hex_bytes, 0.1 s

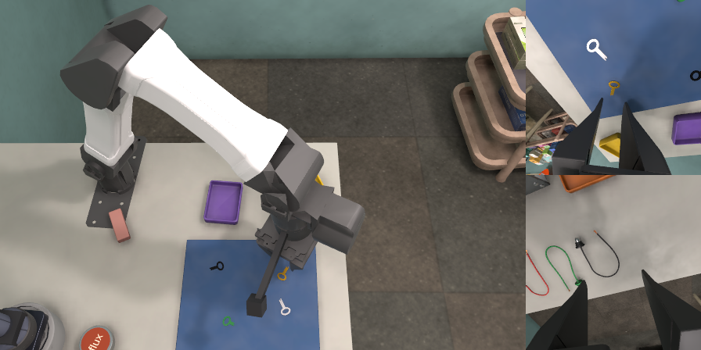R -8 661 -161, 1 100 -2, 12 2 99, 75. L 16 742 283, 11 98 15, -85 1 52, 28. Camera 779, -2 86 51, 100 3 0

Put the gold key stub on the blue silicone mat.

8008008008008008000007DD82373181D7FF7FB64E
